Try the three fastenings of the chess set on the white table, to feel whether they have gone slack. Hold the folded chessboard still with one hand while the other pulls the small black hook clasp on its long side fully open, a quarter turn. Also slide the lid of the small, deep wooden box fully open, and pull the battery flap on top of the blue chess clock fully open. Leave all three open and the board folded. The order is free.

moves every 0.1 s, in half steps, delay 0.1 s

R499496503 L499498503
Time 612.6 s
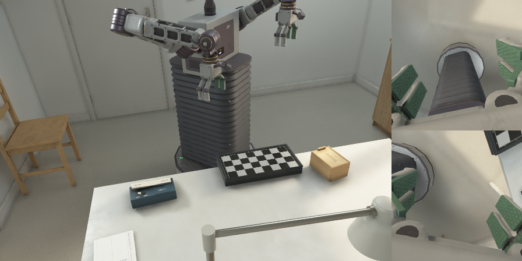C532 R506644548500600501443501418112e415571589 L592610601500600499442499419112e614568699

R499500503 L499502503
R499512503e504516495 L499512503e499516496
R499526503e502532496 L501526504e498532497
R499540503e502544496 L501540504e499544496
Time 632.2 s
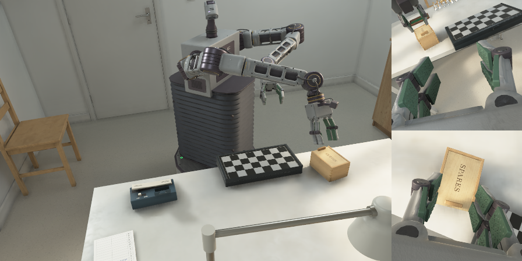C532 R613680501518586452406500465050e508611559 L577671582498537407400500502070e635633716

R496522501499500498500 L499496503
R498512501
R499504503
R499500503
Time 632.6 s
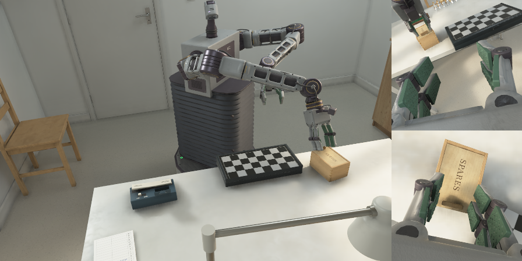C532 R613686500519585452406501465050e508613558 L577671582498537407400500502070e635633716

hold
R499496503500500500483
hold
hold
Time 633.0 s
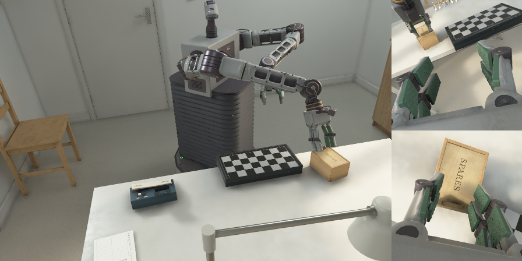C532 R613686500519585452406501465047e508613558 L577671582498537407400500502070e635633716

R499496503498500501496
hold
hold
hold
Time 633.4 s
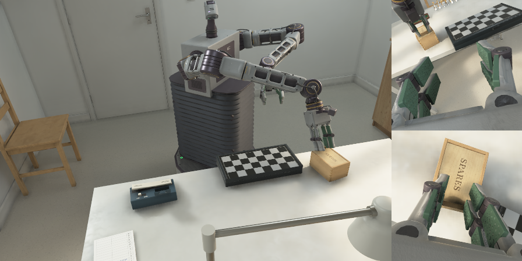C532 R613686500518585451406500465035e508613558 L577671582498537407400500502070e635633716

R498498504
R496500508500500500500
R492500517
R489500527
R487500538
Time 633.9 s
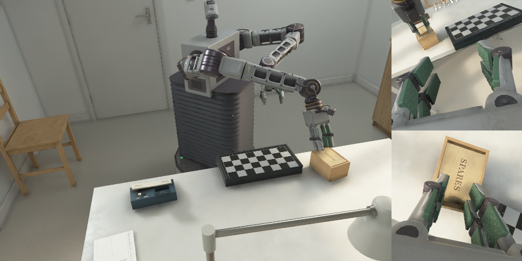C532 R612686502519585451406500465035e507612558 L577671582498537407400500502070e635633716

R484500547
R480500552
R479502555
R480502552
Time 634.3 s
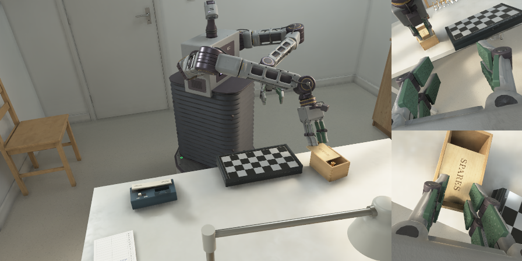C532 R609686511519585451406500465035e502609558 L577671582498537407400500502070e635633716

R482498548
R486498541
R488496532
R493496522
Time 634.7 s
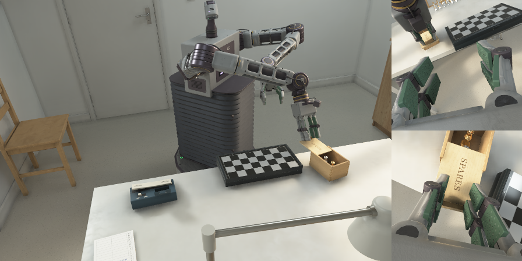C532 R605687521519585451406500465035e498606558 L577671582498537407400500502070e635633716

hold
hold
R499494503500500500511
R499490503500500500515
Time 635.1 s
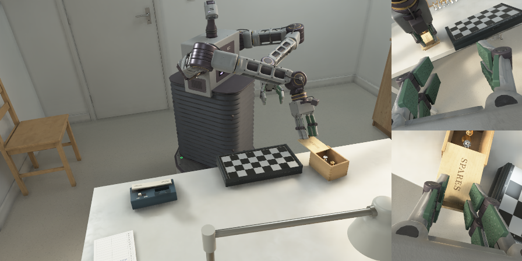C532 R604687523518586452406500465035e497605558 L577671582498537407400500502070e635633716

R498476504
R497460502500500500525
R487444487
R474434469
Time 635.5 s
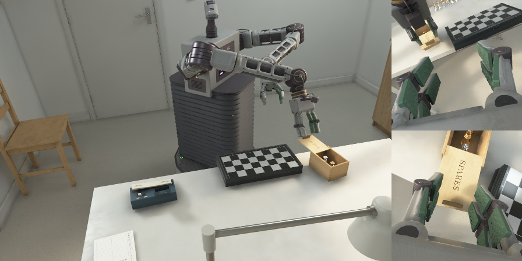C532 R604682523519586452406501465058e496604559 L577671582498537407400500502070e635633716

R469428461
R471434464
R481458479
R495484496
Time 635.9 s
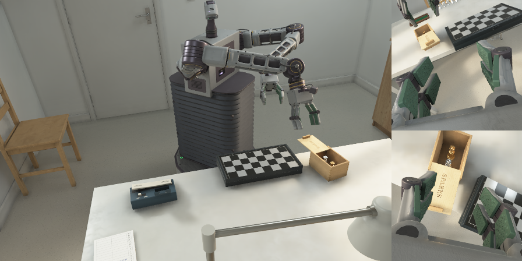C532 R598668515519586452406501465070e489601559 L577671582498537407400500502070e635633716

R501496502498500501500
hold
hold
R498496504
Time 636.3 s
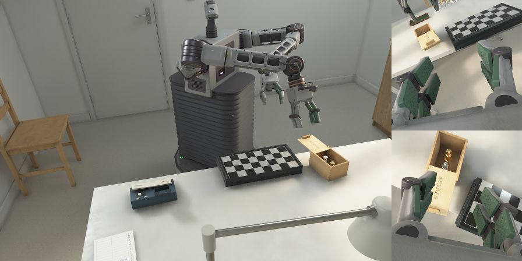C532 R598667514518585452406500465070e488601559 L577671582498537407400500502070e635633716

hold
hold
hold
hold
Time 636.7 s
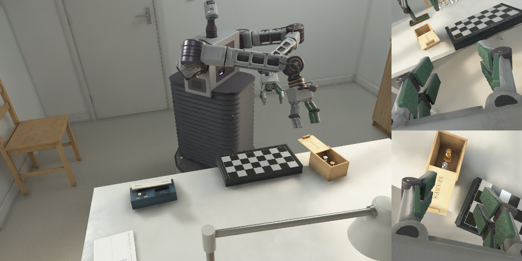C532 R597667515518585451406500465070e488601559 L577671582498537407400500502070e635633716

hold
hold
hold
hold
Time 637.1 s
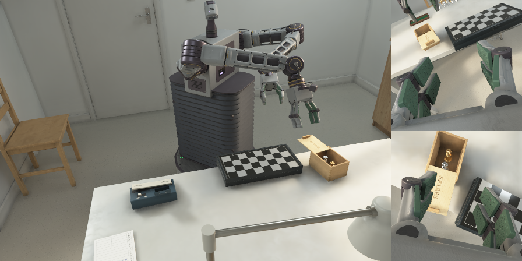C532 R597667515518585451406500465070e488601559 L577671582498537407400500502070e635633716

done
